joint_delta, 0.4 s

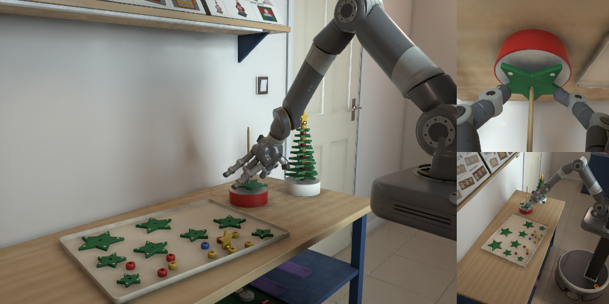R joints 2 37 2 109 10 0 -102, 735 0 110, 56 1 -83, -3 100 0, 61, tips 0 -44 176, 30 124 158, 0 41 178, -30 122 160. Torso joints 730. Base. Camera -318 916 482, 78 -59 -20, -60 -80 -1

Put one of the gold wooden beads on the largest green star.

R651428663621421484447488t500506501i500501499m500495500r500502498 B500500500
